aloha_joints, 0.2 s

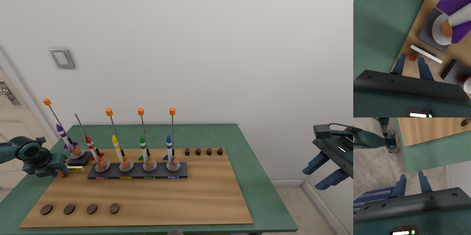R joints 111 92 -106 121 103 -90 119, 331 -369 229, 0 20 -98, 100 1 0, 33. L joints 91 70 -121 85 84 -47 -145, 478 483 45, 24 6 -97, 26 -96 0, 34. Torso joints 411. Base. Head 0 35. Camera 117 -1 576, 82 -1 -57, -1 -100 0
[1.584, 1.222, -2.118, 1.487, 1.460, -0.825, -2.527, 0.31, 1.942, 1.602, -1.842, 2.106, 1.791, -1.563, 2.076, 0.30, 0.411, 0.000, 0.000, 0.000, -0.008, 0.611]

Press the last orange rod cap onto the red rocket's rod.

[1.549, 1.204, -2.119, 1.464, 1.459, -0.790, -2.523, 0.31, 1.942, 1.604, -1.842, 2.106, 1.791, -1.564, 2.074, 0.30, 0.411, 0.000, 0.000, 0.000, -0.009, 0.611]
